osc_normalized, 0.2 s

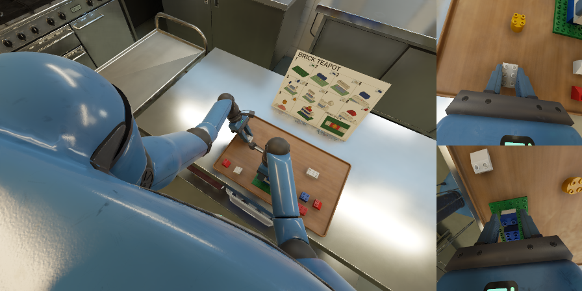R 452 56 908, 0 0 -100, 100 1 0, 46. L 592 212 872, 2 -62 -79, -100 -3 0, 31. Base. Camera 85 38 1696, 41 28 -87, 57 -82 0

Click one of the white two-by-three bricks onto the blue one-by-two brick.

[0.005, -0.051, 0.092, 0.000, 0.000, 0.000, 0.02, -0.016, -0.018, 0.074, 0.000, 0.000, 0.000, 1.00, 0.000, 0.000, 0.000]
